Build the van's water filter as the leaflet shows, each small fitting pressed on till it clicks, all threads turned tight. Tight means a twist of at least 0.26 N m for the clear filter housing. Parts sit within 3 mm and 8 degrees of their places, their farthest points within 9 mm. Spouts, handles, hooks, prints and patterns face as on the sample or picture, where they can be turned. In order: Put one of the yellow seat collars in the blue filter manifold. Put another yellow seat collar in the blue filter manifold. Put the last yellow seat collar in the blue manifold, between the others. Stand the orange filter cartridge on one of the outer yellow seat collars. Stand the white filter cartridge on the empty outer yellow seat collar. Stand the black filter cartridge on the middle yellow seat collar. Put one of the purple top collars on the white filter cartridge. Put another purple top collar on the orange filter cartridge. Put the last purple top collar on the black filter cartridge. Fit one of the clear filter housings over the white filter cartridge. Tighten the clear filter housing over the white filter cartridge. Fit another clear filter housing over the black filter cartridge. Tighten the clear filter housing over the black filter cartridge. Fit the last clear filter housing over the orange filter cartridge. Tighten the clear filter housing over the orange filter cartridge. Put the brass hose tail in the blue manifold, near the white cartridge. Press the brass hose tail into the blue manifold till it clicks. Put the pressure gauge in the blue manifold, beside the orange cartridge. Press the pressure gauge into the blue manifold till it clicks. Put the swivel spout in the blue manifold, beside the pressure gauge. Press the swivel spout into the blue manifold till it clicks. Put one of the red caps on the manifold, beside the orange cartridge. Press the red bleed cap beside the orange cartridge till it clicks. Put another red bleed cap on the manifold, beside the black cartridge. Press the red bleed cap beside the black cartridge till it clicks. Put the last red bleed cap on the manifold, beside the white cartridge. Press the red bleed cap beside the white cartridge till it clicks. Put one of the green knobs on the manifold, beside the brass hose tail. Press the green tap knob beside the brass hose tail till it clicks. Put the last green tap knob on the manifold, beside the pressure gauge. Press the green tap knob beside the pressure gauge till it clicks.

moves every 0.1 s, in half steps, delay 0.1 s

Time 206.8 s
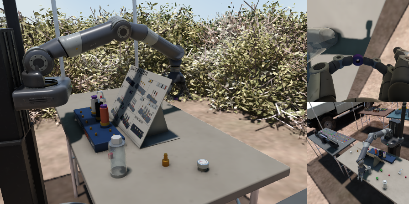C518 R536602606501600500576499565023t500476657i530604672m500522659r470604673e461496550

R476404480
R464410470500502502500i500496502
R453416461500504500500t500506498i500496502
R446420456500506500500
R441422452500506502500
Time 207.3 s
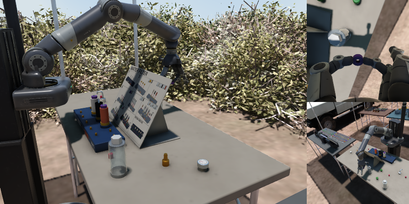C518 R527576599501600501577499563023t500476657i530596676m500522660r470602674e450472541

R441424452499506504500
R441424450
R439424450500504502500
R437426450498506502500
R435432449498506502500
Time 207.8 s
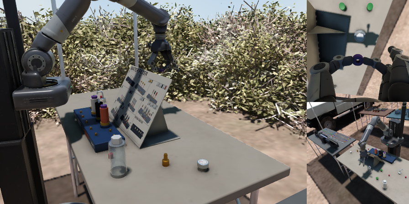C518 R510555585501600501580499559023t500476657i530595677m500522660r470602674e432452529

R434440447500506502500
R431448442500506502500
R426454437499508504500
R421460438499508504500
R421468438500506502500
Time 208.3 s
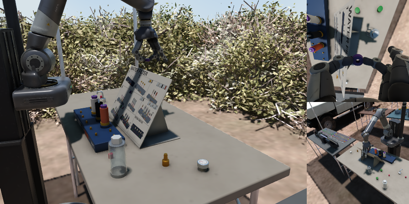C518 R491540569501600501584499554023t500476657i530595677m500522660r470602674e407439520

R422478436498506502500
R427490439498506502500
R438504448500506502500
R451512461499504504500
R469514473
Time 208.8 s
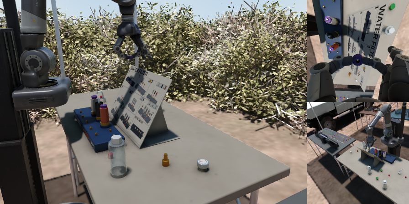C518 R471537554501600501587499550023t500476657i530595677m500522660r470602674e384435516

R485510484500502502500
R493504494
R498500500
hold
hold
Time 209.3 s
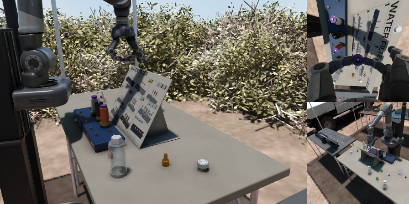C518 R468539551500600501587500549023t500476657i530595677m500522660r470602674e382435516

B496500499
B485500498
B469500497
B456500496
B449500494
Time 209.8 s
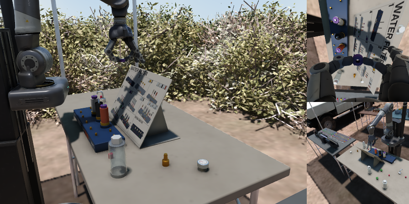C518 R460539548499600500588500548023t500476657i530595677m500522660r470602674e371435513

B447500494
B451500494
B461500495
B475500497
hold
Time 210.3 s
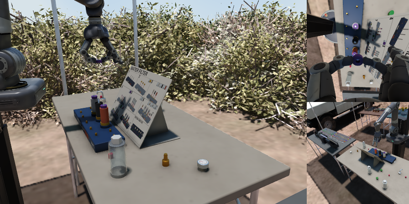C518 R435539541500600501589499546023t500476657i530595677m500522660r470602674e348435508

hold
hold
hold
hold
hold
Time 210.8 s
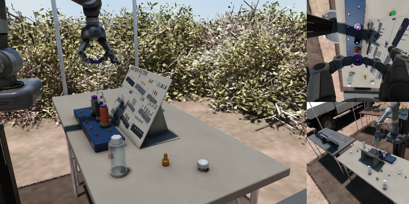C518 R434539541500600500589500546023t500476657i530595677m500522660r470602674e348435508

hold
hold
R498500500
R498508500t500506498m500488494
R498520498
